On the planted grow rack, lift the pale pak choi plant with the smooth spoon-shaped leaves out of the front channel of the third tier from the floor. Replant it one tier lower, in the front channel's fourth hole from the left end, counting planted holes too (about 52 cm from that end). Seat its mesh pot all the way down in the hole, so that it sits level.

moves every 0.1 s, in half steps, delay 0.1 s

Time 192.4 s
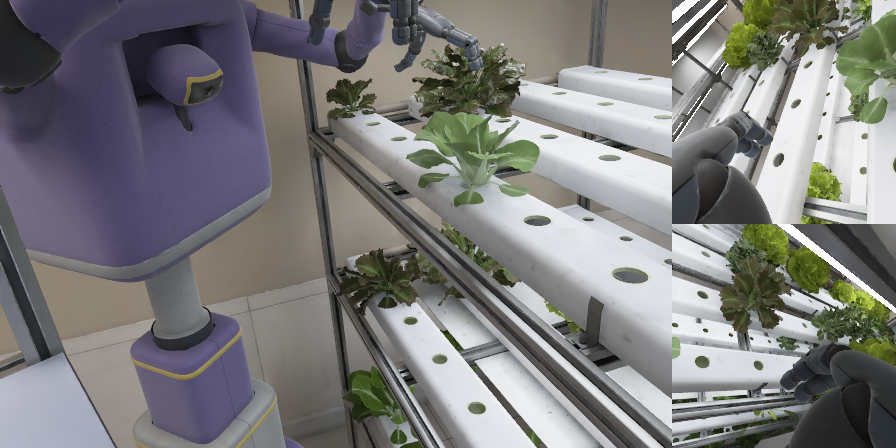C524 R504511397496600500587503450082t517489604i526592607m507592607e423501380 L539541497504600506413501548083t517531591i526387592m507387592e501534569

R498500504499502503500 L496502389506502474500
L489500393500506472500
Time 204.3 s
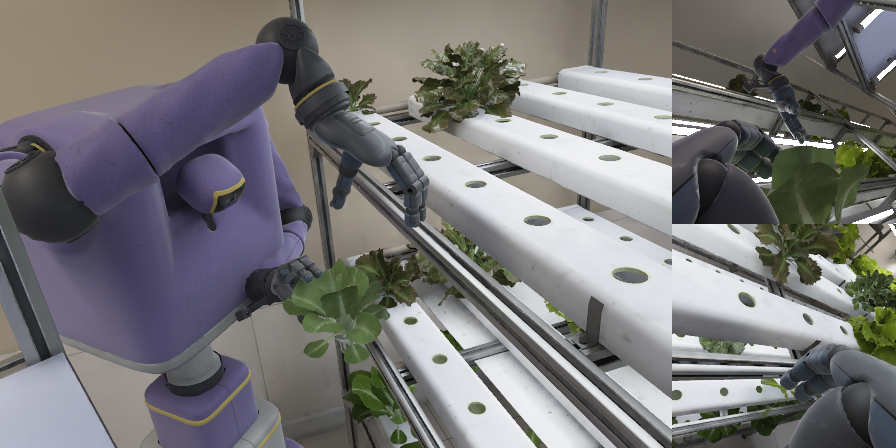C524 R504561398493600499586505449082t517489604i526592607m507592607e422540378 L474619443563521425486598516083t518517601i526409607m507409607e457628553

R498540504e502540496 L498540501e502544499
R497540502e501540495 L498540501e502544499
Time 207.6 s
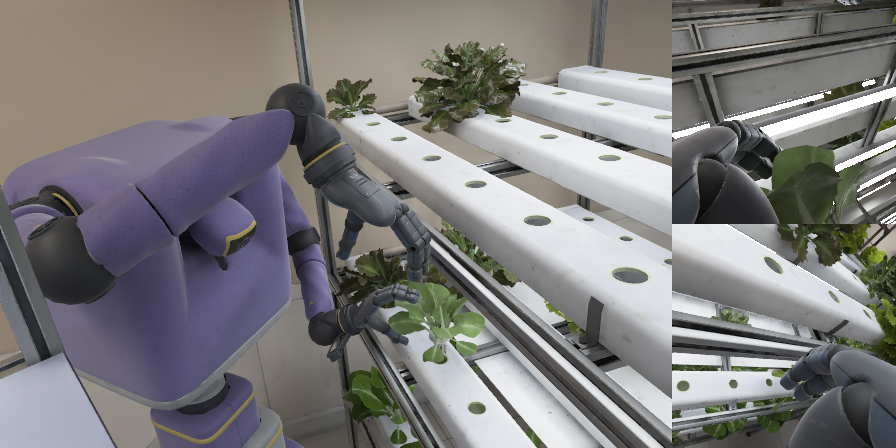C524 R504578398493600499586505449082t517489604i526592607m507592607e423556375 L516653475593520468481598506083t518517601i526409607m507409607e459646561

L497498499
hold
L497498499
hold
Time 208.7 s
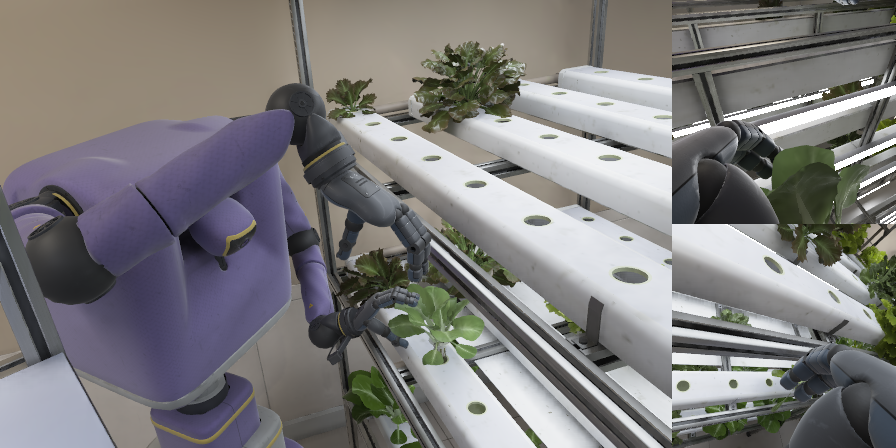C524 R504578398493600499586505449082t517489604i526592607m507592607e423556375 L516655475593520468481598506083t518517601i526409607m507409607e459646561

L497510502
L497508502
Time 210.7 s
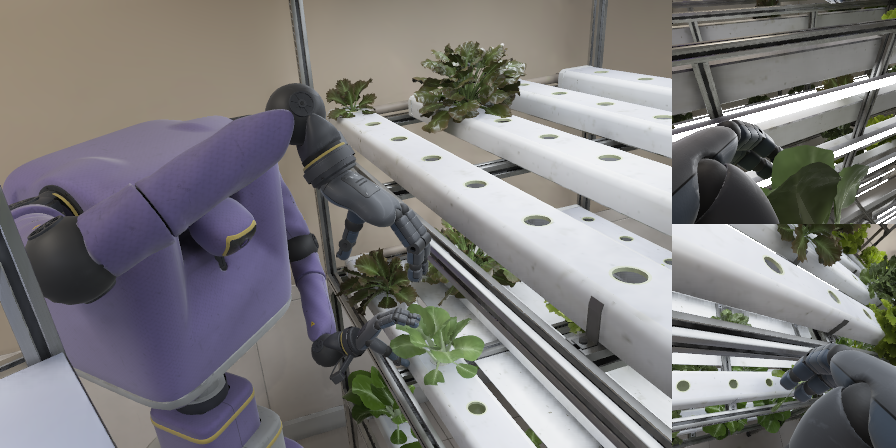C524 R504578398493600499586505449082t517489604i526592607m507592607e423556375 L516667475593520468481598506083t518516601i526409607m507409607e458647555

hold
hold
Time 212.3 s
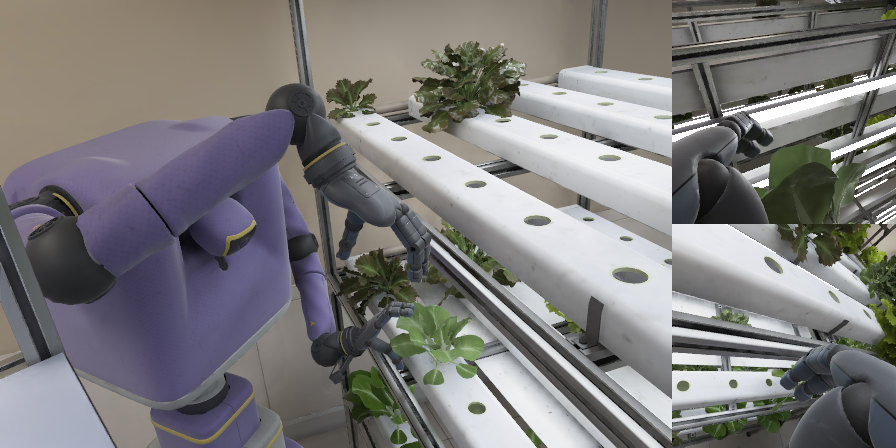C524 R504578398493600499586505449082t517489604i526592607m507592607e423556375 L516667475593520468481598506083t517531590i526387592m507387592e458647556

L425498530
L416498535
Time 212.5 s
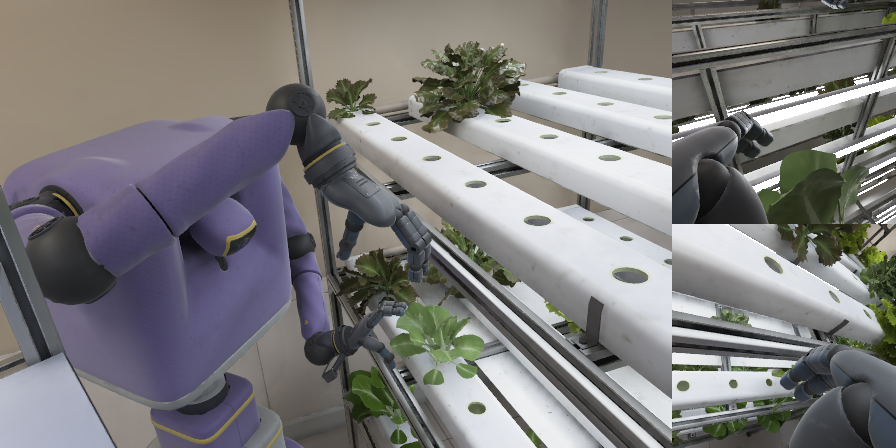C524 R504578398493600499586505449082t517489604i526592607m507592607e423556375 L511667477593520468481598506083t517530590i526387592m507387592e455648558

L429500529
L452500521
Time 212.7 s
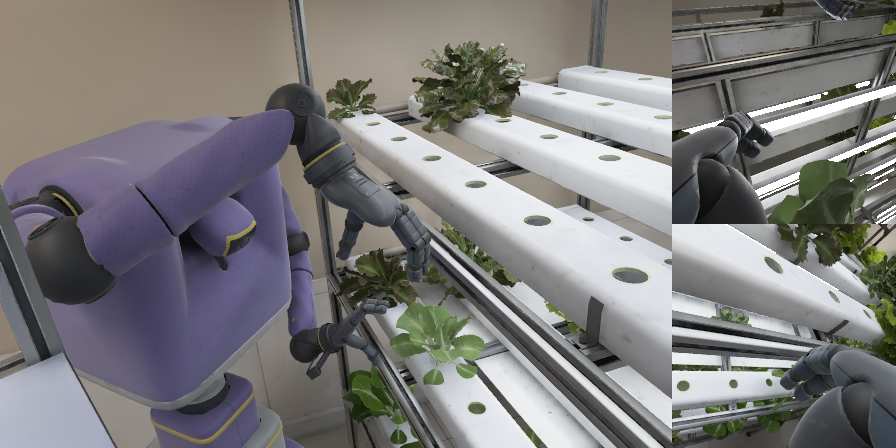C524 R504578398493600499586505449082t517489604i526592607m507592607e423556375 L502667480593520468481598506083t517530590i526387592m507387592e451648563

L476498511
hold
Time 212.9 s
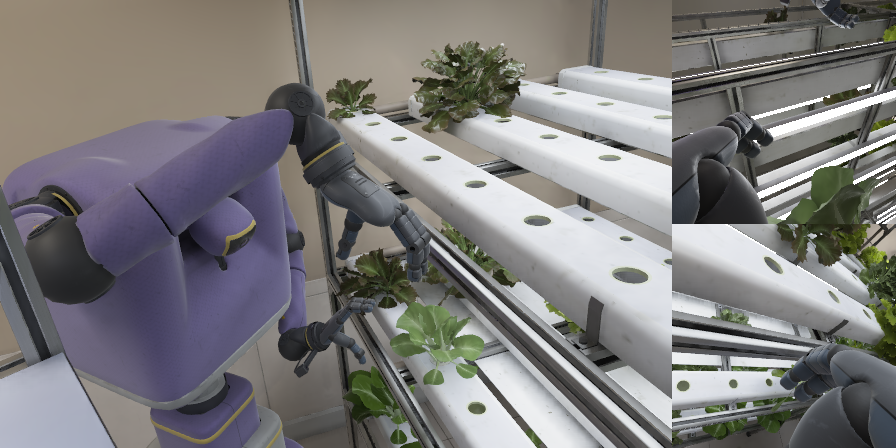C524 R504578398493600499586505449082t517489604i526592607m507592607e423556375 L496667483593520468481598506083t517530590i526387592m507387592e448648565

hold
hold
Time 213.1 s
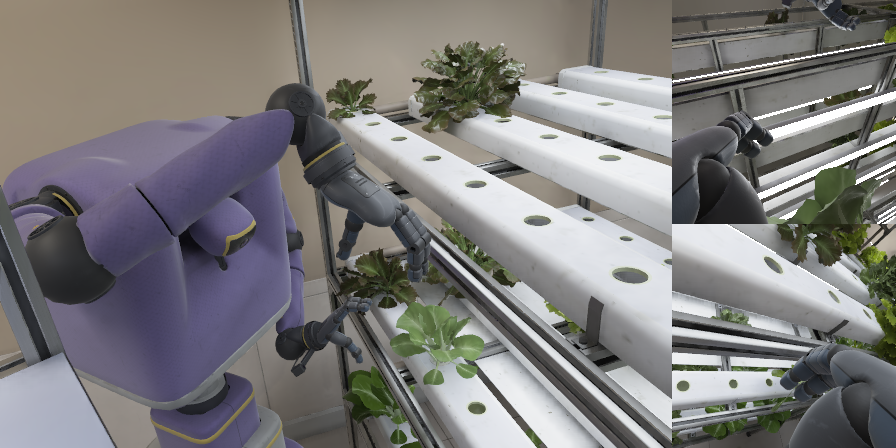C524 R504578398493600499586505449082t517489604i526592607m507592607e423556375 L495667483593520468481598506083t517530590i526387592m507387592e448648565

hold
hold
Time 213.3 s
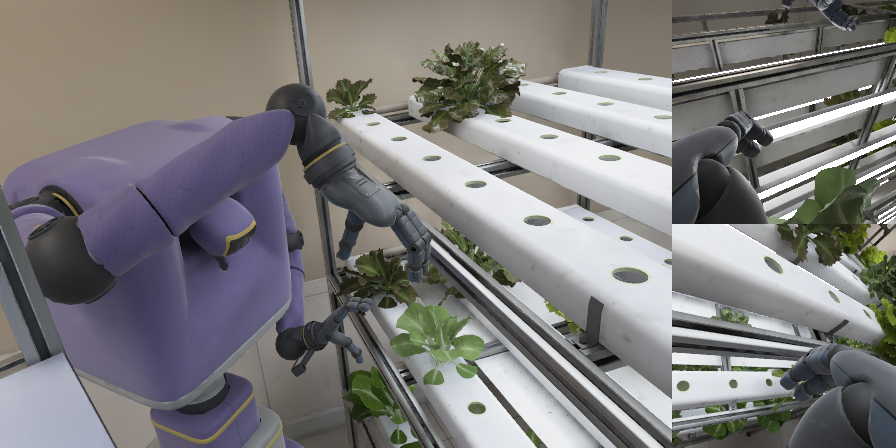C524 R504578398493600499586505449082t517489604i526592607m507592607e423556375 L495667483593520468481598506083t517530590i526387592m507387592e448648565

L500498500
hold
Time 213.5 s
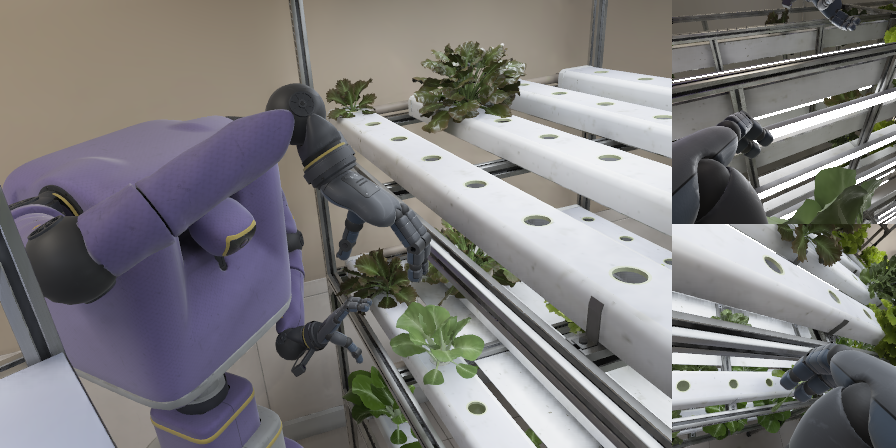C524 R504578398493600499586505449082t517489604i526592607m507592607e423556375 L495667483593520468481598506083t517530590i526387592m507387592e448648565

hold
hold
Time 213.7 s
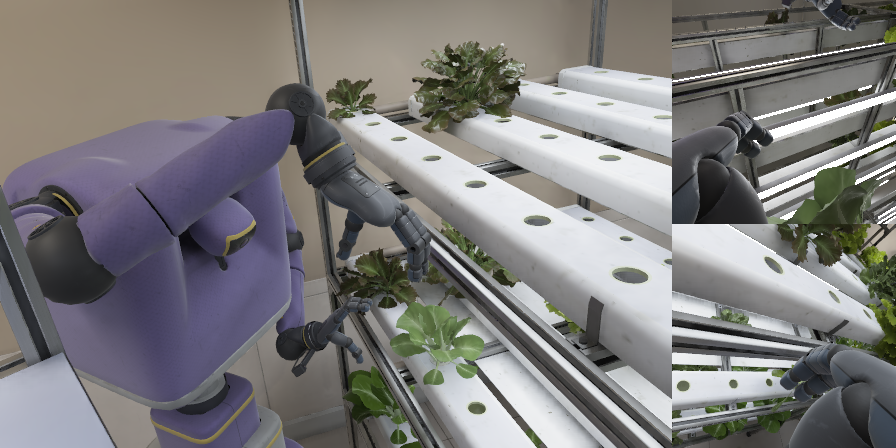C524 R504578398493600499586505449082t517489604i526592607m507592607e423556375 L496667483593520468481598506083t517530590i526387592m507387592e448648565

done
